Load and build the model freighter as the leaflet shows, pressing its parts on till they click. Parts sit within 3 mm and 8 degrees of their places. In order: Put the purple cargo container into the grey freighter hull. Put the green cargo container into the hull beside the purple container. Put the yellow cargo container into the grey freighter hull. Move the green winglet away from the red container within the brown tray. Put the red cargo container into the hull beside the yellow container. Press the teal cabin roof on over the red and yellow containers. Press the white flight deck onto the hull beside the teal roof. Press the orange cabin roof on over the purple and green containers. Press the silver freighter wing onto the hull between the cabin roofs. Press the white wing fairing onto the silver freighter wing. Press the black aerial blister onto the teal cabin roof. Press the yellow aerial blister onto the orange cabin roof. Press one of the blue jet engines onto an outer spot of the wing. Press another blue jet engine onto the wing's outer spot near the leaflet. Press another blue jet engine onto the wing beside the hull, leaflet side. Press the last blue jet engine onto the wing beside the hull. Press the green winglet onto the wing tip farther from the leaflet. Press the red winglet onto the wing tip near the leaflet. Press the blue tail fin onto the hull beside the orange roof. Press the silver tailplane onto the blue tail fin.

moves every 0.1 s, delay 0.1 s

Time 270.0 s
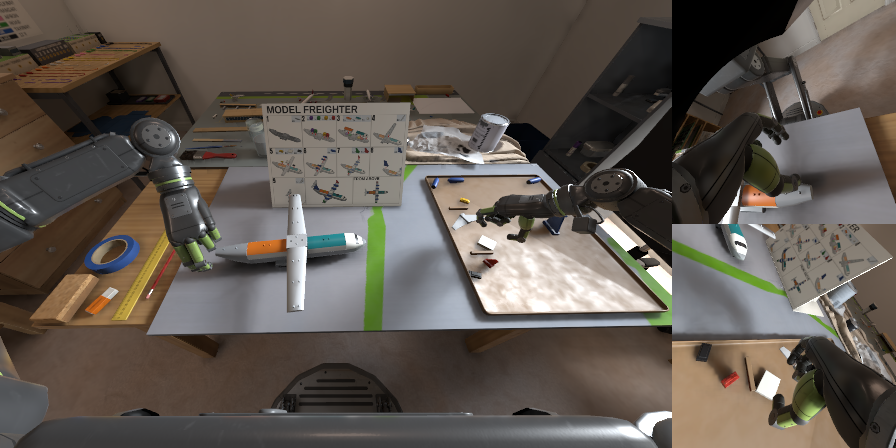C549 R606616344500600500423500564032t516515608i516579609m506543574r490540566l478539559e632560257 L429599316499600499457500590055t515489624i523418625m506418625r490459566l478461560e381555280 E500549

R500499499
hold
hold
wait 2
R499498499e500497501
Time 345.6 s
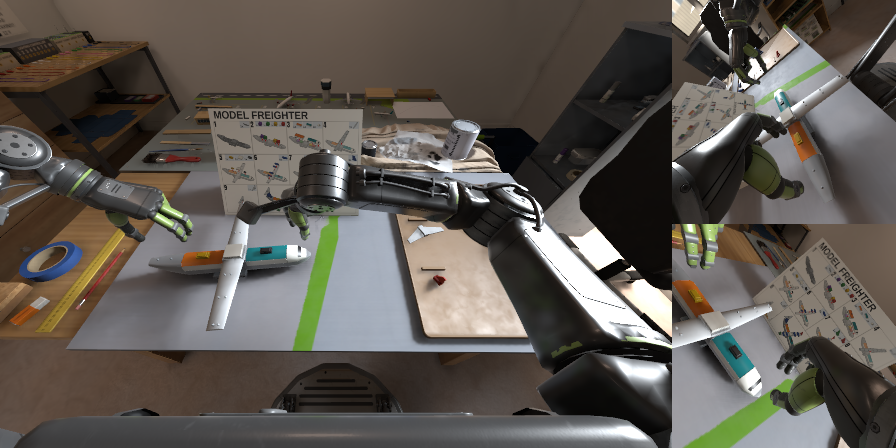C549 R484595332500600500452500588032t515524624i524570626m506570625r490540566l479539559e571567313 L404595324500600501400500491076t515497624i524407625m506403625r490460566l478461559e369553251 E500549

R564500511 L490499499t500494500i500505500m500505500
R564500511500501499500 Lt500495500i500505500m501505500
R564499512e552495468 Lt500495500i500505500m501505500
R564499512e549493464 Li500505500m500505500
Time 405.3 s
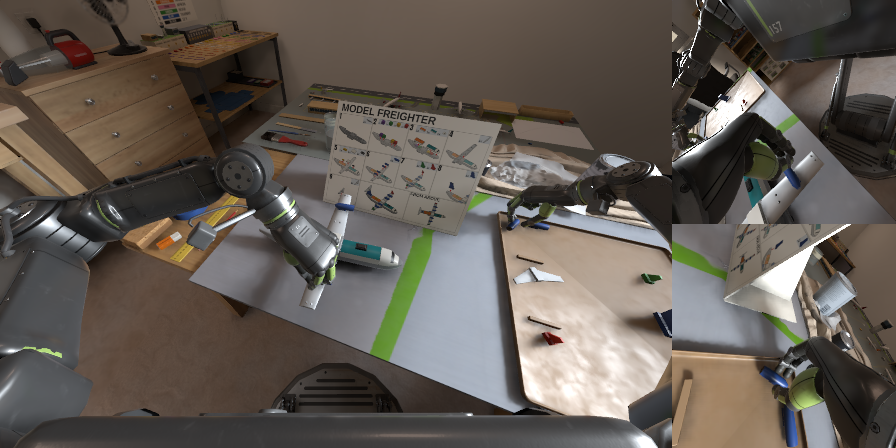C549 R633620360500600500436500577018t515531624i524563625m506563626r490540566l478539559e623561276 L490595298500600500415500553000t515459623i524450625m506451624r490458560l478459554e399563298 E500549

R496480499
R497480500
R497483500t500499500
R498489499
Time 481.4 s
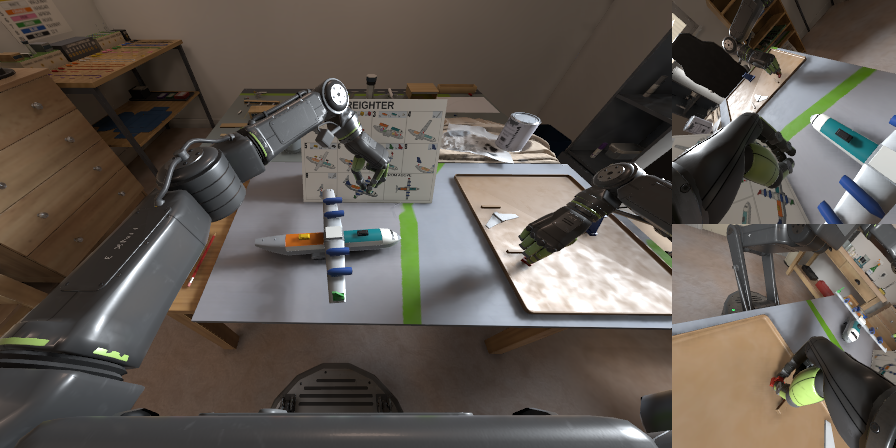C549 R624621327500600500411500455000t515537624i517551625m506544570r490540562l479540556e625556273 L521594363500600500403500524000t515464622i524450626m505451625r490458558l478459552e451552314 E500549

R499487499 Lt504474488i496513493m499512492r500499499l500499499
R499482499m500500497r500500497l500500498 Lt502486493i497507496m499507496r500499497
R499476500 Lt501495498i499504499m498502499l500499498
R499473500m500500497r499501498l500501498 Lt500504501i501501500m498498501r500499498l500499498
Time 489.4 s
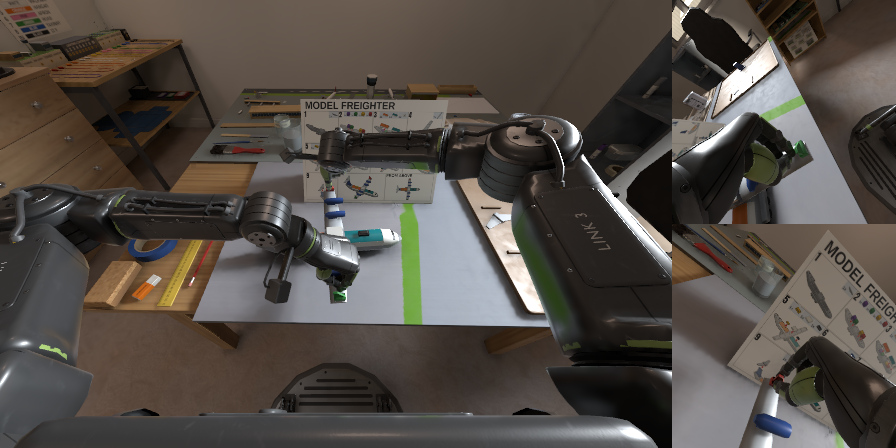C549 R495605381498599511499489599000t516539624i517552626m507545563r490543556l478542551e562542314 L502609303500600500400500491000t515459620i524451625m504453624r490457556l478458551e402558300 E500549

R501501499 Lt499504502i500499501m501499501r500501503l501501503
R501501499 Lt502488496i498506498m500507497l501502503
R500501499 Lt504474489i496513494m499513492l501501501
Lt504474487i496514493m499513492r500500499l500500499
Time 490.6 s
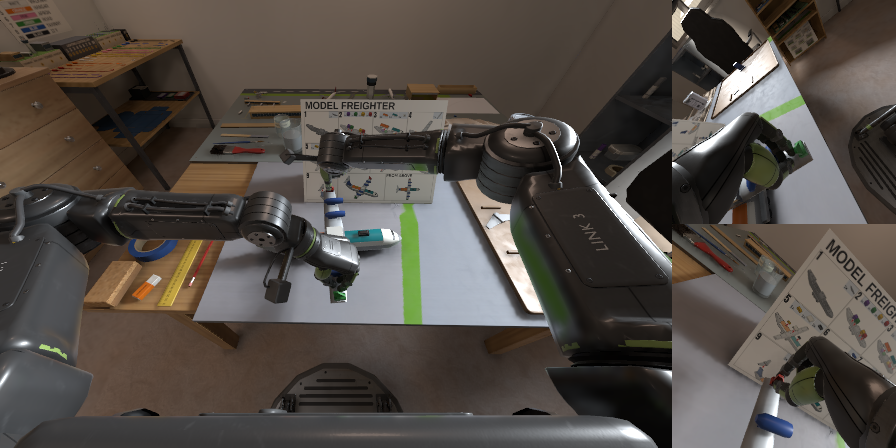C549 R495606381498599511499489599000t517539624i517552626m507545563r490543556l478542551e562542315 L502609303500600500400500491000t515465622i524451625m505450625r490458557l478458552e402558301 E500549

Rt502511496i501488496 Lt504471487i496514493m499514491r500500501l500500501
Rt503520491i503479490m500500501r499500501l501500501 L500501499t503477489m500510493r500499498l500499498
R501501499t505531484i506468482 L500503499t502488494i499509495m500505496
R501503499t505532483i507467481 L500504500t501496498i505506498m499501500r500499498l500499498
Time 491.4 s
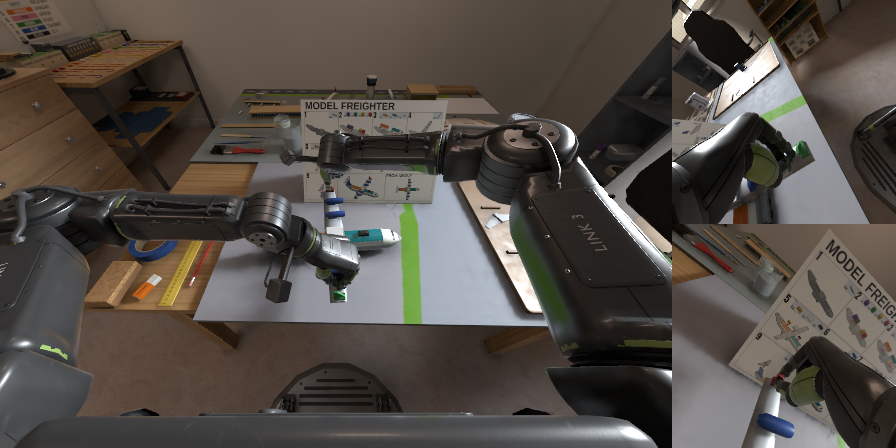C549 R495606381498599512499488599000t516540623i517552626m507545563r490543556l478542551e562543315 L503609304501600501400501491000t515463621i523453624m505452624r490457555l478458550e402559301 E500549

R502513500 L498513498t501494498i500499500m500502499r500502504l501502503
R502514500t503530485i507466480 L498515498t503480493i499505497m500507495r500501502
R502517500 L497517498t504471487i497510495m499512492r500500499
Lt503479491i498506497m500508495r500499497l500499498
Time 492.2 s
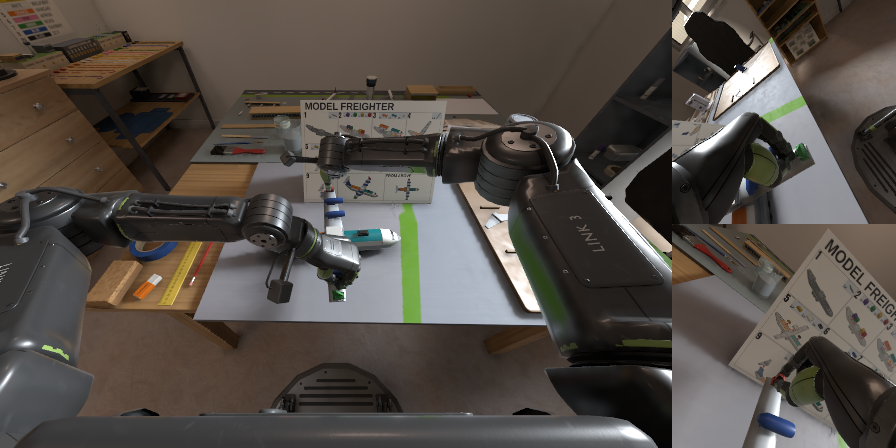C549 R495606382497599512500488599000t516541623i517552626m507545563r490543556l478542551e561544316 L503610304502600501400502491000t513461620i520456623m506455622r490457556l478459551e402560302 E500549

R501501500 L497501503i500510495
R501499500 L499499503
R501497500e498495500 L500497500t505475489i499513493m499511493
R501496499 L500495498i497512494
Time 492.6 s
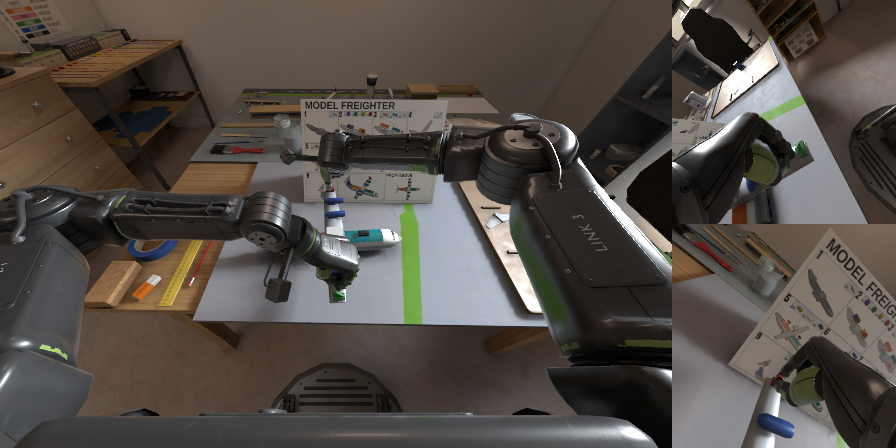C549 R495606381498599511500489599000t515539623i517551625m507545563r490543556l478542551e562543314 L502609303500600500400500491000t515458620i523454624m506455623r490457556l478458551e402559300 E500549

Rt504531484i507467481 L500495498
L501496499t503482491i497509495m499508494r499499498l500500499
L501498499t502490496i500507497m500504497l500499498
Lt501499499i501503499m499501500r500499498
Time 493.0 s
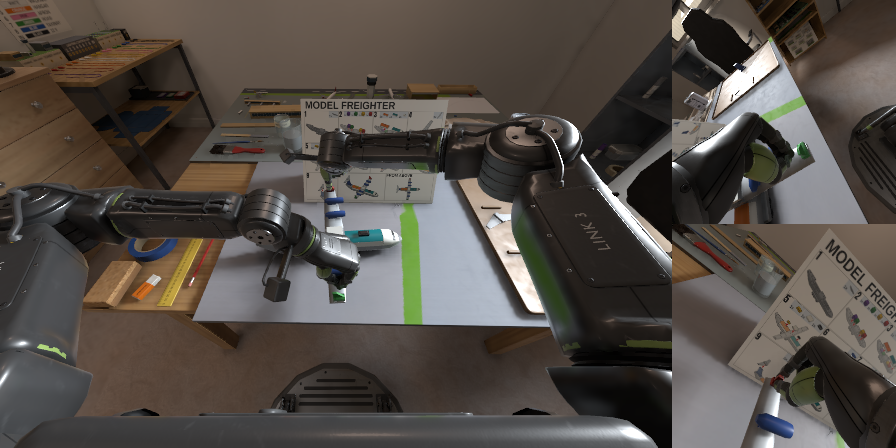C549 R495606381498599511500489599000t516539623i517551626m507545563r490543556l478542551e562542314 L502608303500600500400500491000t515457621i522452624m507453623r490456555l478458550e402558300 E500549

Lt500507502i502498501m498497502r500499498l500499499
Lt500508501r500500501l501501502
Lr500501504l501502503
Lt501495498i499503499m500503498r500502505l501502504
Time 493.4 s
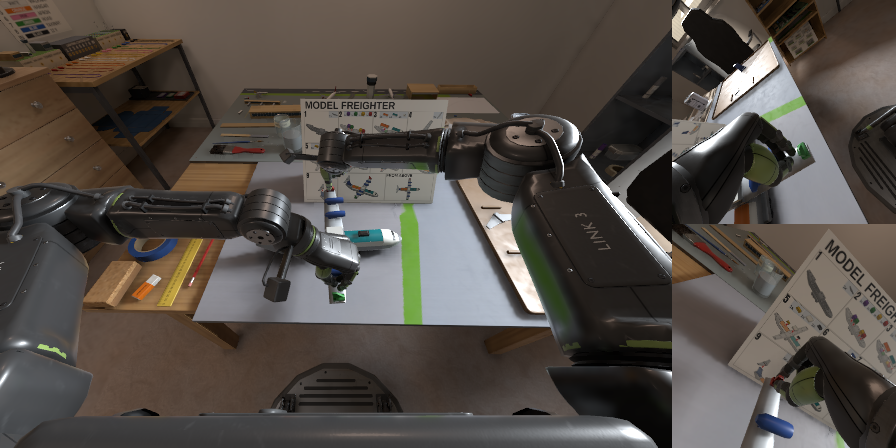C549 R495605381498599511499489599000t516539623i517551625m507545563r490543556l478542551e562542314 L502608303500600500400500491000t515464622i524450625m505451625r490456555l478458550e402558300 E500549

Lt503480493i497510496m500510494
Lt504471487i495514493m499514491r500500501
R500499499 Lt503481491i496510494m500509494r500499497l500499498
R500501499t504529486i506471484 Lt501492496i497506497m500502498r500499497
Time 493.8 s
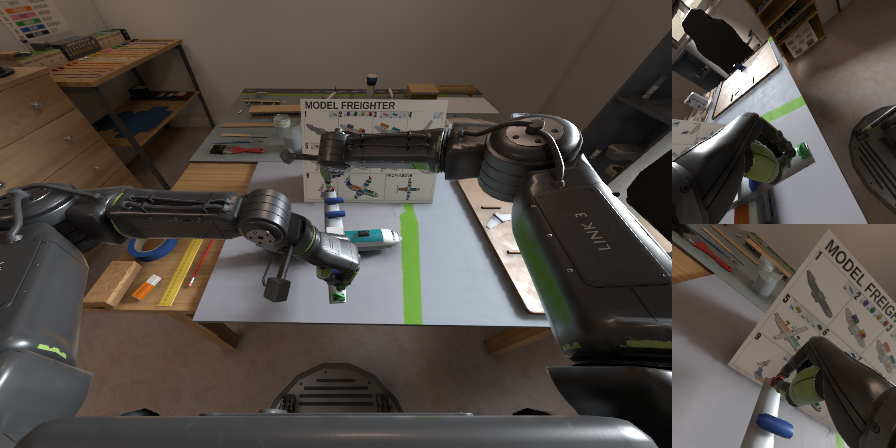C549 R495605381498599511500489599000t516539623i517551625m507545563r490543556l478542551e562542314 L502608303500600500400500491000t516455620i525453624m505456622r490458558l478459553e402558300 E500549

Rt502514495i503486494 Lt499501500i499502499m499498501
R501500499t500499500i500501500 Lt498509503i500499501m499495503r500499498l500499498
R501500499t499497500i499502500 Lt498510503i500499501m500495503r500499500l501500500
Rt499496500i498503500 Lr500501502l501501502
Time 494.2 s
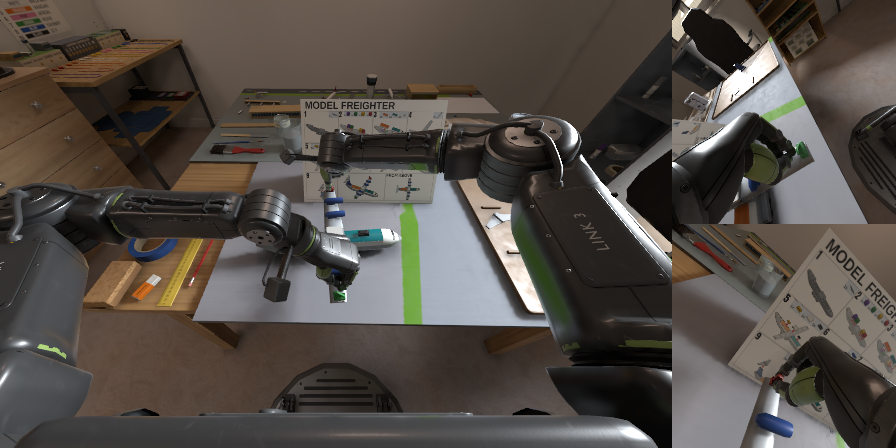C549 R495606381498599511499489599000t517538624i518553626m507545563r490543556l478542551e562542314 L502608303500600500400500491000t516459621i525450626m505453623r490457555l478458550e402558300 E500549

Rt499493500i498508499m500499504r500499502l500499501 Lt500502500i500501499m500499500r500502504l501502503
Ri498508499m500500505r500498506l501498505 Lt502486495i498508496m500506496l501501503
Rt500499501i499505500m500499508r500499504l500499504 Lt503474489i496513494m499512493l500500501
Rr500497504l501498504 Lt503474488i496512494m499512493r500499499l500499499
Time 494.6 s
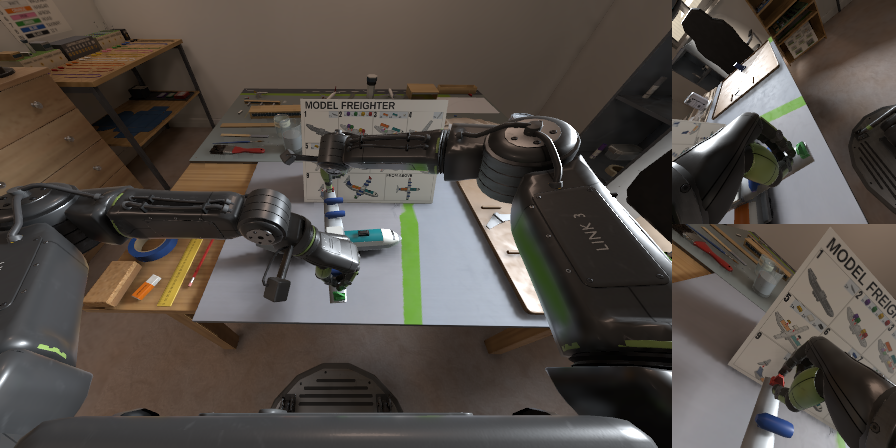C549 R495606381498599511499489599006t515531624i516561625m507544567r490541560l478540554e562542314 L502608303500600500400500491000t515460621i524453624m505453623r490458559l479459553e402558300 E500549

R500495499t500502500m500501503r500498504l501498503 L500494499t502486494i496506497m498507497r500499497l500499498
R500489499m500500502l501499503 L500488499t501495497i499504498m497502499l500499498
R501482499m500500502 L501481499t501504500i503502499m500498501r499499498l500499498
R501477499r500500502 L501475499t500509502i501498501m502495502r499499498
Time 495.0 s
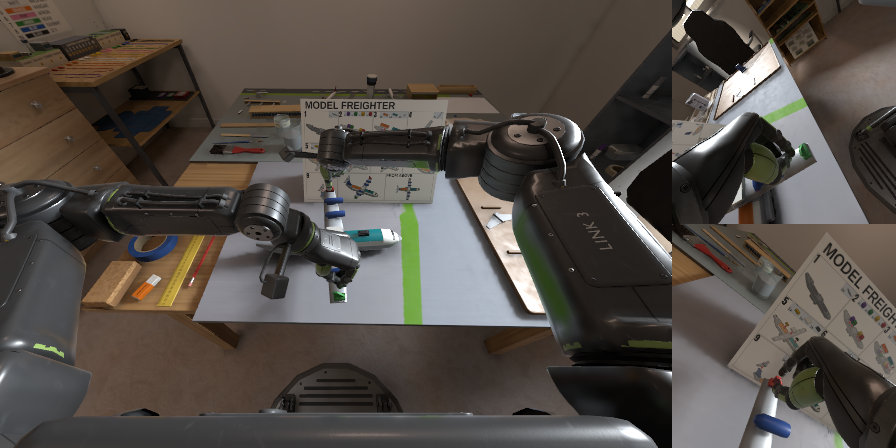C549 R495603381498599511499489599004t515533624i516561626m507544572r490539564l479538558e562541314 L502604303500600500400500491000t515457620i524452624m503455623r490457556l478458551e402557300 E500549

R500478499m500500502r500501502l500500501 L501474499m501496502r500500501l500501501
R500482499e499496500 L500479499r500501502l501501502e500485501
R500488499e499493499 L501487499t501494499i499504499m500503499r500501504l501501503
R501495499 L501495500t503480493i497511495m500510494l501501502
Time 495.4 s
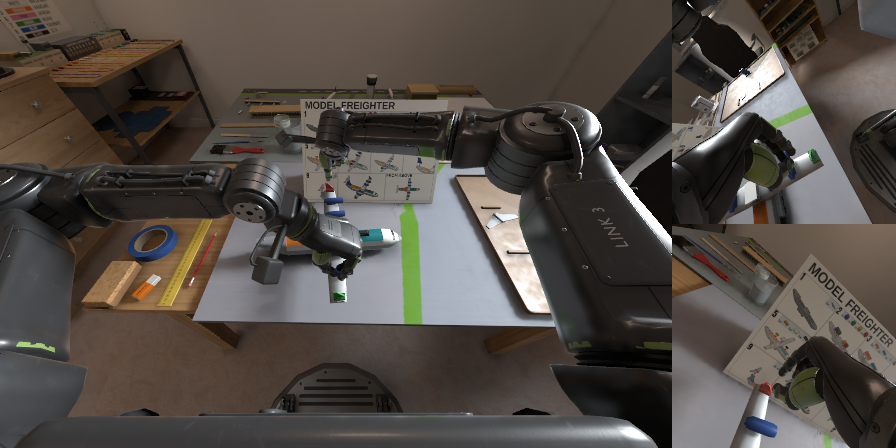C549 R495595381498599511499489599004t515533624i516561626m507544574r490540566l479539559e563538314 L502595303500600500400500491000t515465622i524450626m505451625r490458557l478459552e402551301 E500549

Lt504472487i495515492m499514491r500501500l501500500
Lt503481491i497510494m500509494r500499497l500499498
Lt501492496i497506497m500503498
R500496499 Lt499501500i498501500m499499501r500499497l500499498
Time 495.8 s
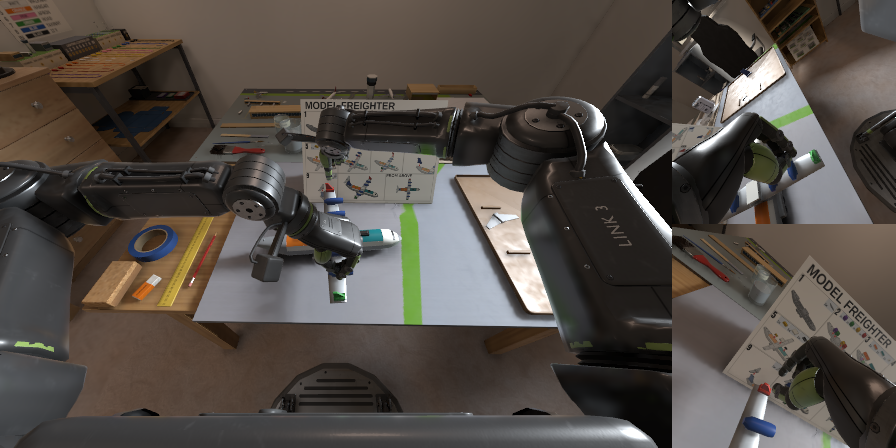C549 R495595381498599511499489599004t515533624i516561626m507544574r490540566l479539559e563536313 L502595303500600500400500491000t517456620i526453624m506456622r490458557l478459552e402550301 E500549

R500492499 Lt498509503i499497502m500495503r500499498l500499498
R500489499 Lt498509503r500500499l500500499
R501490499 Lm500496502r500501502l501501502
R501493500 Lt499502500i499501499m500499500r500501504l501502503
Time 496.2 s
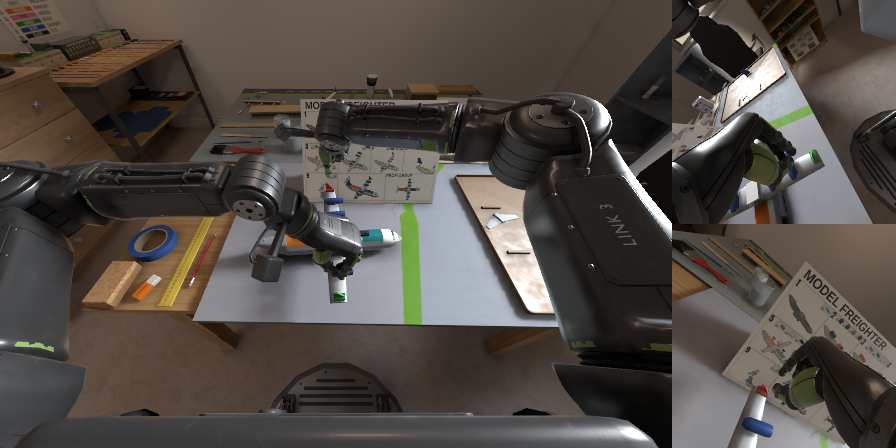C549 R495592381498599511499489599004t515533624i516561626m507544574r490540566l479539559e563535313 L502595303500600500400500491000t515463622i525450626m506452625r490457555l478458550e402550301 E500549

Lt502486495i497507496m499506496r500501504l501501503
Lt503474489i496513494m499512493r500500501
Lt504474488i496512494m499512493r500499498l500499499
Lt502485494i496506497m499507496l500499498
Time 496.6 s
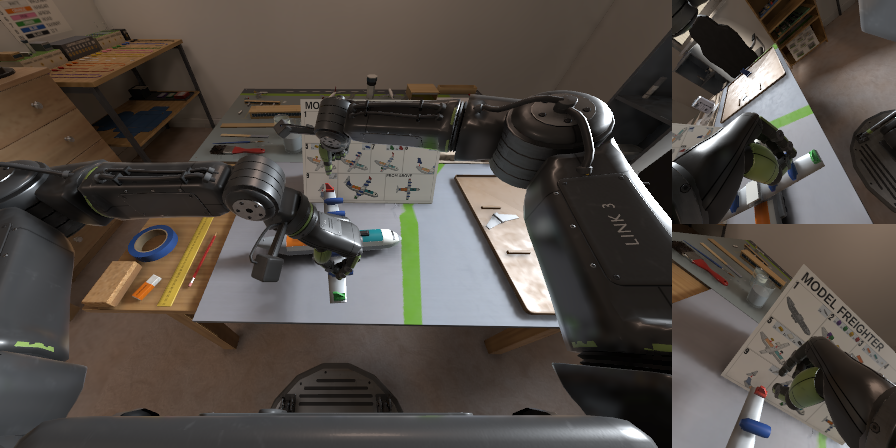C549 R495591381498599511499489599004t515533624i516561626m507544574r490540566l479539559e563535313 L502595303500600500400500491000t516457620i525454624m506454623r490458559l479459553e402550301 E500549

Rt500497501i500504501m499500502 Lt501495498i497502499m498503499r500499497
Rt499486503i500516503m499502516 Lt500504501i501500500m500498501l500499498
Rt499470502i502529502m498514536 Lt500510502i501498501m502495502r499499498
Rt500462499i505532499m498544545 Lr500500501l500500501
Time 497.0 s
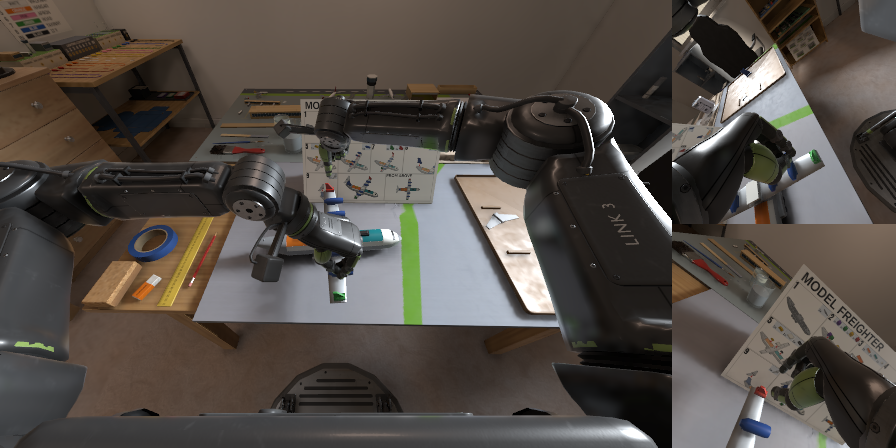C549 R495591381498599511499489599019t515524626i516573628m506544586r490540566l479539559e563535313 L502595303500600500400500491000t515458620i524451625m505453624r490457556l478458551e402550301 E500549

Rt501469496i506527495m501558531 Lr500501502l501501502
Ri506516496m502541511 Lt500502501i499500500r500502503l501502503
Rm502522501 Lt500500501m501501500r500501503
Li499501500l500501502
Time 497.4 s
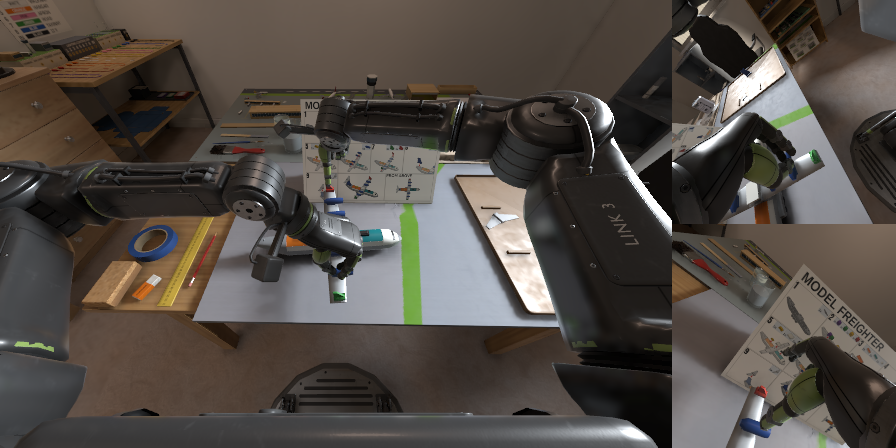C549 R495591381498599511499489599096t515489623i522602625m506600625r490540566l479539559e563535313 L502595303500600500400500491000t515465622i524450625m505450625r490458558l479459553e402550301 E500549

R501499498t500502500i501499500m500497500 Lt501498500i499502499
R506498493500498500500t500505502i500496501m500496500 Lt502485495i498508496m499507496
R513498486500495499500t500509501i500497500m500495500 Lt504473488i496513493m498512492
R522497475499491499500t500508501m500495500 Lt504473487i496512494m499513492r500499498l500499498
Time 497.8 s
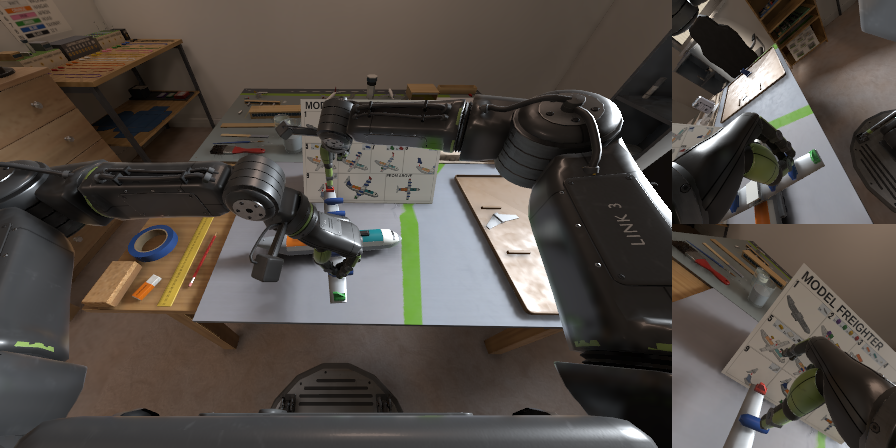C549 R497591379498599511497489599093t515491624i523597627m506601625r490540566l479539559e565534313 L502595303500600500400500491000t515460622i523453624m505454623r490458560l478460554e402550301 E500549

R530497464498488499500e545490487 Lt502484493i497508496m499507496r500499497l501499498
R537496457498485499500t499504500m500495500 Lt501493497i498503499m498503499l501499498
R541496452498482498500t499504500i501508498m500495500 Lt500503500i499500500m500498501r500499498l500499498
R542496450497482498500t500504500m500495500 Lt499507502i500498501m501496502r499499498
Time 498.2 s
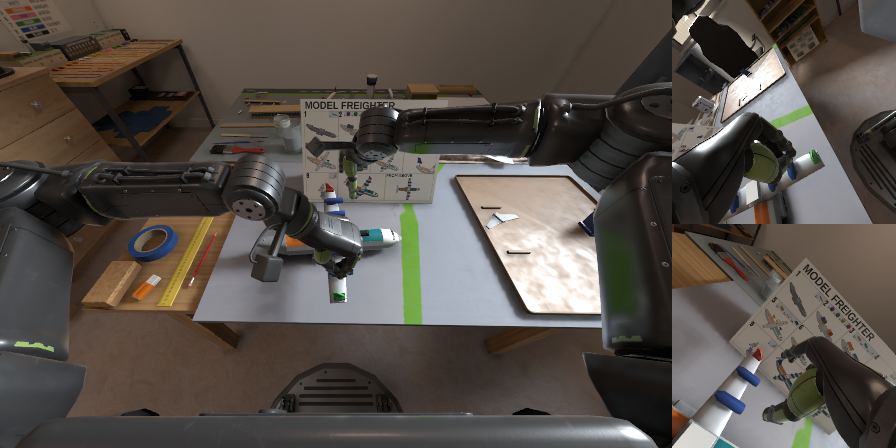C549 R510590363498600509477491597081t515499625i523596627m506595625r490540566l479539559e584531307 L502594303500600500400500491000t516458621i524452625m505454623r490457557l479459552e402550301 E500549

R542496450497482498500t500504500m500495500e556499463 Lr499500500l500499500
R542497450497482498500t500504500i500503499m500495500e554501457 Lr500501502l501501502
R542497450496482499500t500504500m500495500e551507452 Lt501493498i498504498m500503498r500502503l501502503
R542497450496481499500t500504500m500495500e547512447 Lt502480492i496510495m499510495
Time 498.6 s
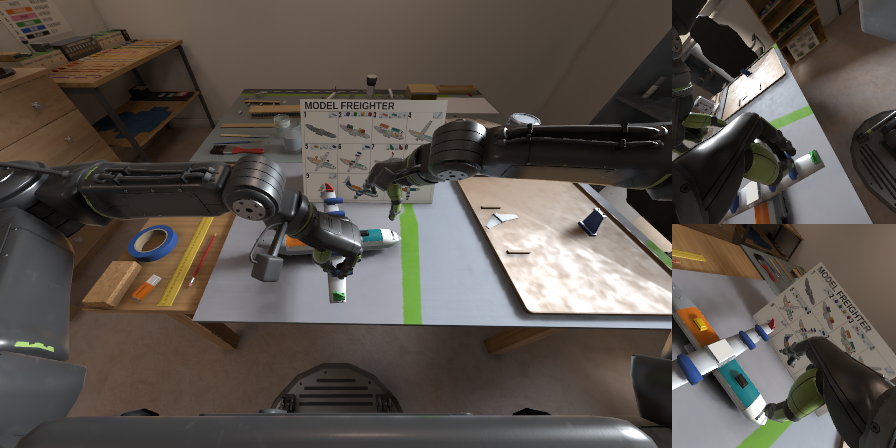C549 R529588342499600506452495588076t515504625i524603625m506588625r490540566l479539559e609531291 L502595303500600500400500491000t515464623i524451625m506451624r490457558l479459552e402550301 E500549

R541496450497481499500t500504500m500495500e542516443 Lt504472486i495514493m499514492r500500499l500499500
R539496453497483499500t500504500m500495500e535520443 Lt503479490i497511495m500509494r500499497l500499498
R535496457497484499500t500503500m500495500e527522446 Lt502491496i498506497m501503498
R527497466497487500500t500503500m500495500e518519456 Lt499500500i498501500m500499501r500499498l500499498
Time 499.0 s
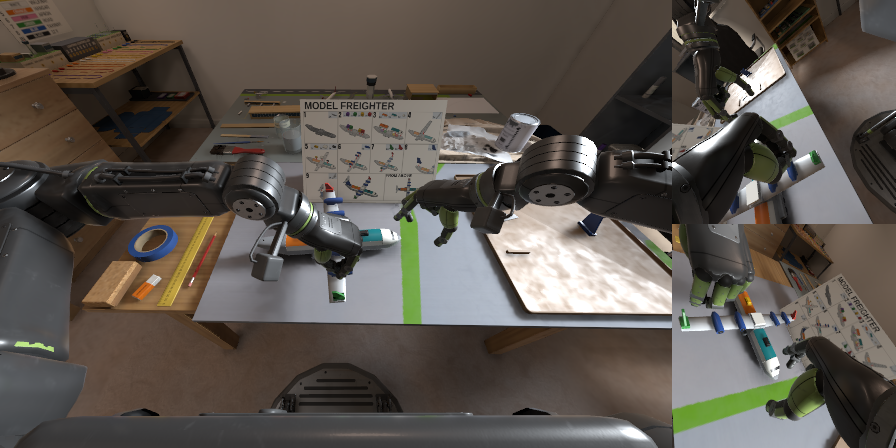C549 R546587321500600502431498572068t515509625i524603625m506582625r490540566l479539559e627538267 L502595303500600500400500491000t516456620i526453624m506456622r490458557l478459552e402550301 E500549

R518498476498491500500t500503500m500495500 Lt498508502i499497501m499495503r500499498l500499498
R510499487499495499500t500503500m500495500 Lt499508502r500499499l500500499
R503499495t500503500m500495500 Lr500501502l501501502
Rt500503500m500495500 Lt499502501i499501500m500499500r500501503l501501503
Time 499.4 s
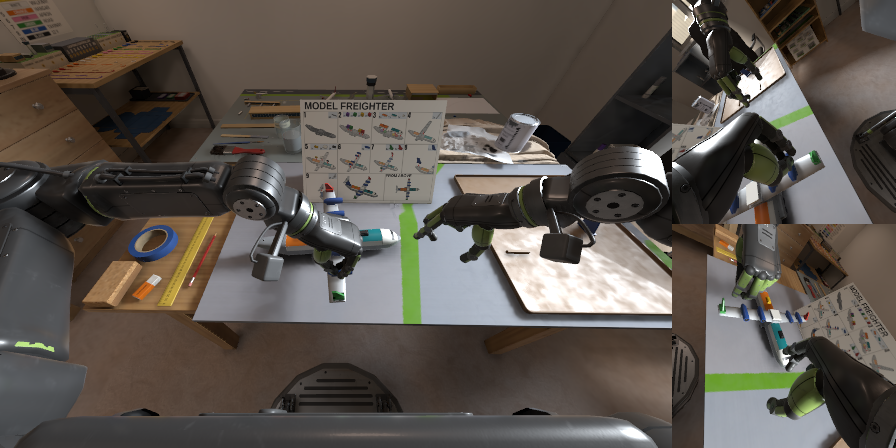C549 R554587313500600501423499564062t515512625i524603625m506575625r490540566l479539559e633545253 L502595303500600500400500491000t515463622i525450625m505452625r490457555l478458550e402550301 E500549

R499499500499500500500t500503500m500495500 Lt501487495i497507497m500506496r500501504l501501503
Rt500503500m500495500 Lt503474488i496513493m499512492r500500501
Rt500503500m500495500 Lt504475488i496513494m499512493r500499498l500499499
Rt500503500m500495500 Lt502486494i497506497m499507496l500499498
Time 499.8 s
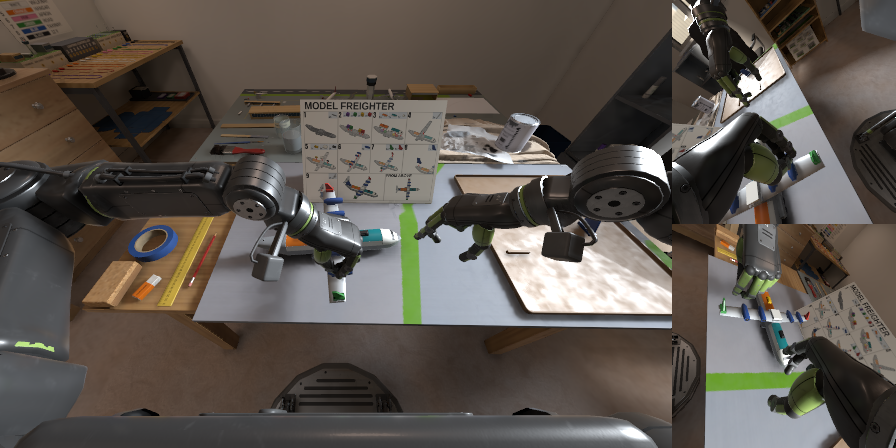C549 R554587312500600500423500564055t515516625i524603625m506569625r490540566l479539559e633545253 L502595303500600500400500491000t516458620i525454623m507454623r490458559l479459554e402550301 E500549

Rt500503500m500495500 Lt500495498i497502499m498502499r500499497 B500499500
Rt500503500m500495500 Lt500504501i500499500m499498501l500499498 B500495500
Rt500503500m500495500 Lt500508502i500498501m501496502r499499498 B500488500
Rt500503500m500495500 Lm500497502r500500501l500500501 B500482500
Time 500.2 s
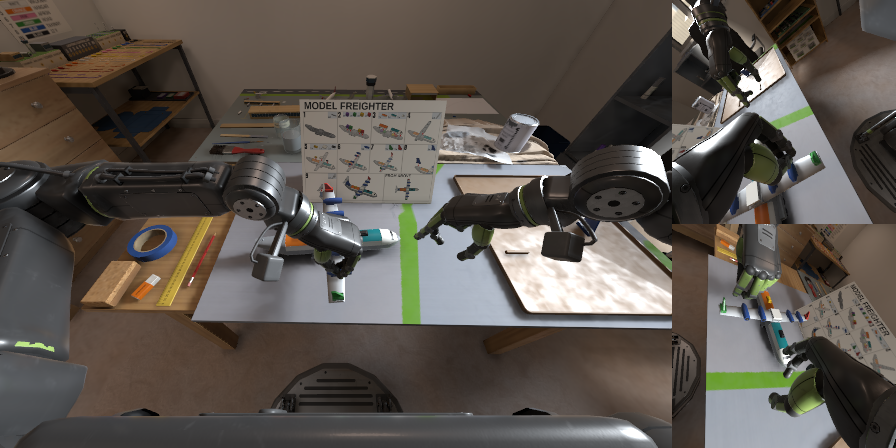C549 R554587312500600500423500564048t515519625i524603625m506563625r490540566l479539559e633545253 L502595303500600500400500491000t515459621i524451625m505453624r490457556l478458551e402550301 E500549

Rt500503500m500495500 Lr500501503l501501502 B500477500
Rt500503500m500495500 Lt501490497i498506498m500505498r500502504l501502503 B500471500
Rt500503500m500495500 Lt503476490i496512494m499511493r500501502 B501465500
Rt500503500m500495500 Lt503472487i496514493m499513491r500500499l501500500 B501461499
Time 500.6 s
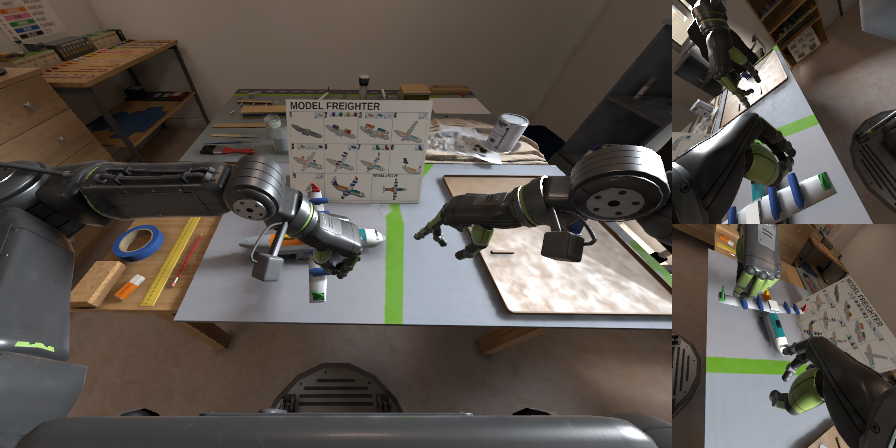C549 R554587312500600500423500564042t515523625i524603625m506556626r490540566l479539559e632545253 L502595303500600500400500491000t516460621i524453625m506453624r490458559l479459553e400550301 E500549

Rt500504500m500495500 Lt502483492i497509495m498508495r500499497l500499498 B500456499
Rt500504500 Lt501492497i499506498m497503499 B500451500
Rt500504500 Lt500501500i502502499m499499501r500499498l500499498 B500447500
Rt500504500 Lt499509502i500498501m501495502r500499498l500499498 B500445500
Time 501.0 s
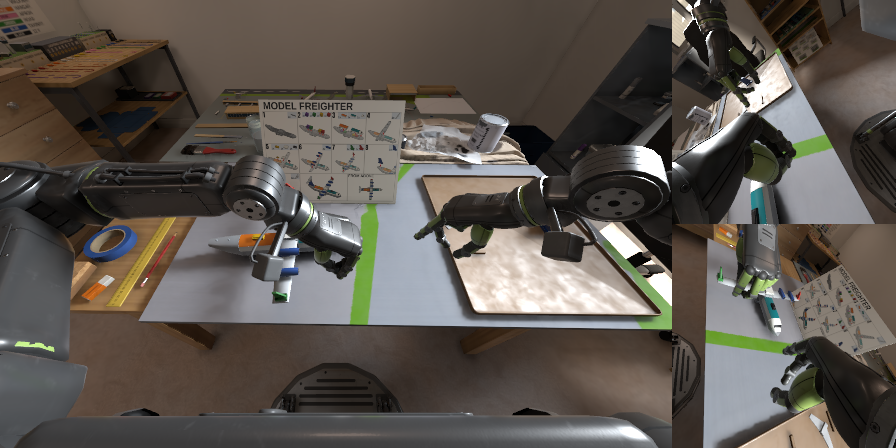C549 R554587313500600500423500564035t515527625i524603625m506551626r490540566l479539559e630545253 L502595303500600500400500491000t516457620i524452625m504454623r490457556l478459551e399550301 E500549

Rt500504500 Lr499500500l501500500 B501441499
Rt500504500 Lt499505501r500501502l501501502 B501438499
Rt500504500 Lt501490497i498506497m499505497r500501504l501501503 B500436500
Rt500504500 Lt503476490i496512494m499512493r500501502 B500435500
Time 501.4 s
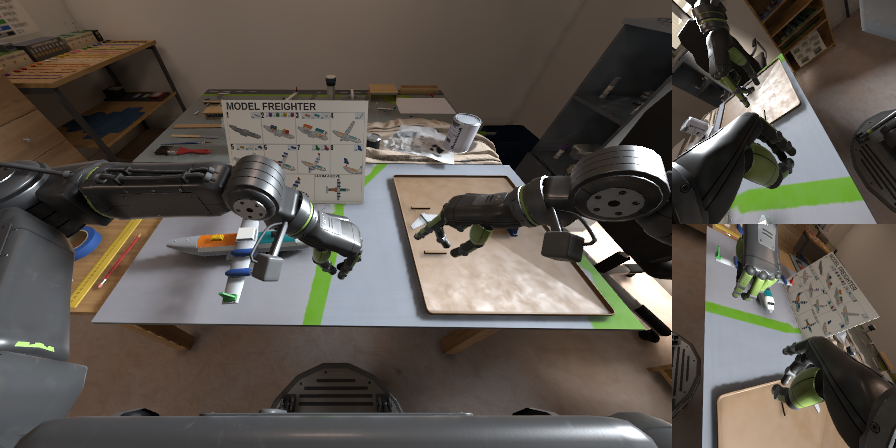C549 R554587312500600500423500564030t515532625i524603625m506550626r490540566l479539559e630545253 L502595303500600500400500491000t515464622i524450625m505450625r490458557l479459552e399550301 E500549

Rt499504500 Lt504473487i496513493m499514492r499500500l500499500 B501434499
Rt499504500 L499499499t502483493i497508496m499508495r500499497l500500498 B501433499
Rt500504500 Lt501493497i499505498m498503498l500500498 B501433500
Rt500504500 Lt500501500i502502500m498498501l500499498 B500434500
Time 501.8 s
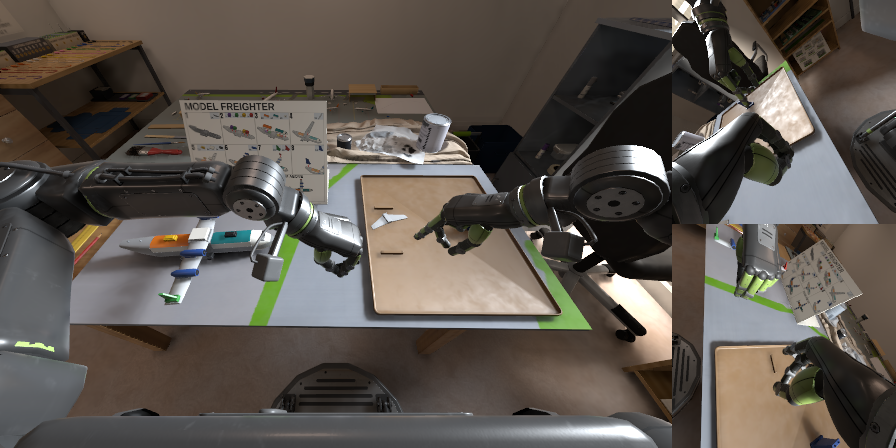C549 R554587312500600500423500564025t515537625i524603625m506550626r490540566l479539559e629545253 L502595303500600500400500491000t516458620i523452624m507454623r490457557l478459552e398550301 E500549

Rt500504500 Lt499508502i501498501m498496502r500499498l500499498 B500435499
Rt500504500 Lr499500500l500500501 B500436499
Rt501508497i500495502m500496498r500500499l500501500 Lr500501502l501501502 B501438500
Rt500503499i500497500m500500499r500500499 Lt502490497i498505498m500505498r500501504l501501503 B501442500
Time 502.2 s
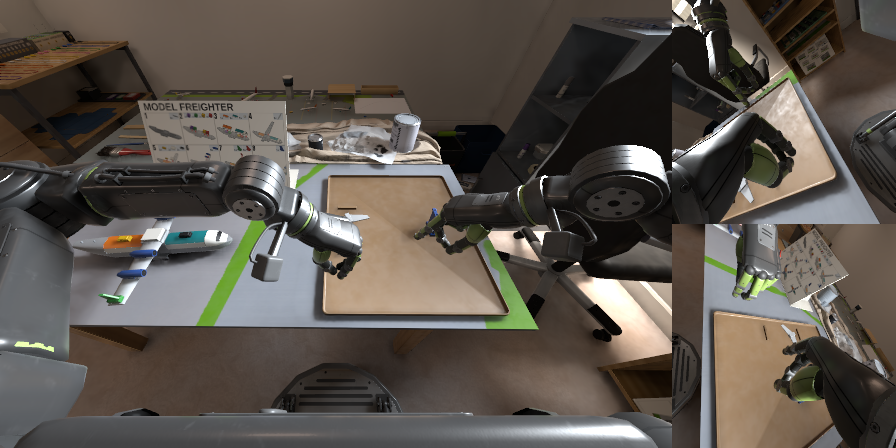C549 R554587313500600500423500564021t515541625i524603625m506551626r490540566l479539559e629545253 L502595303500600500400500491000t515464622i524450625m505450625r490457556l478458551e398550301 E500549

Ri500497500r500499500 Lt503476490i496512494m499512493 B501445499
Ri500498499r500500501 Lt504473487i495514493m499513491r500499500l501500500 B500448499
Ri500496500m500499500 Lt502483493i497509496m498507496r500499497l500499498 B500452500
Ri500496500 Lt501493497i497504498m497502499 B500457500
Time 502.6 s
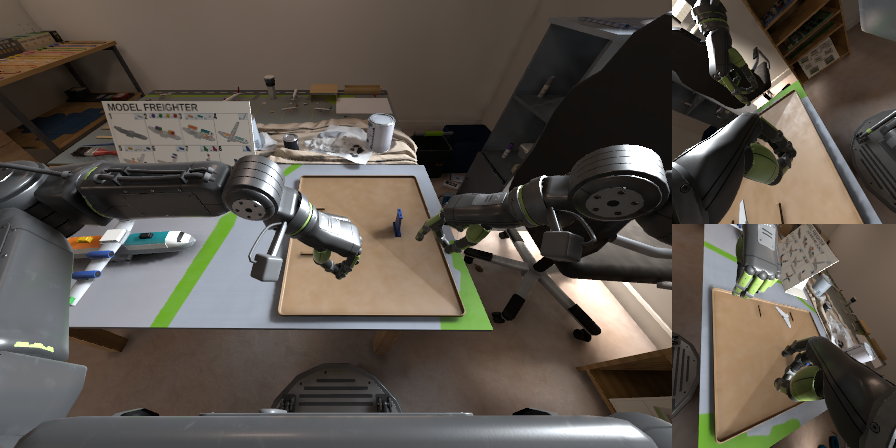C549 R553587312500600500423500564017t516542624i524597625m506552625r490540566l478539559e630544253 L502595303500600500400500491000t516457620i525453624m507454623r490457558l479459553e399550301 E500549

Ri500495500 Lt500502501i499500500m499498501r500499498l500500498 B500461500
Rt499499500i500496500 Lt499510502i499497501m501494503r500499498l500499498 B500467500
Ri500496500 Lr499500500l500500501 B501472500
Ri500496500 Lm501498501r500501502l501501503 B501478500
